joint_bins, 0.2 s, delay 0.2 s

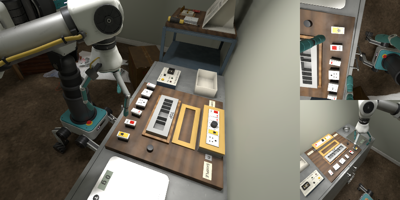R joints 94 61 -73 106 -87 105 63, 484 -265 183, -1 0 -100, -95 32 1, 118, tips 0 -65 200, 57 33 200, -57 33 200. Torso joints 273. Camera 721 -573 560, -23 69 -69, 93 37 6

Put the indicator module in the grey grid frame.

123 121 126 122 123 122 113 121 128 134 128 123 125 128 133 125 128 128
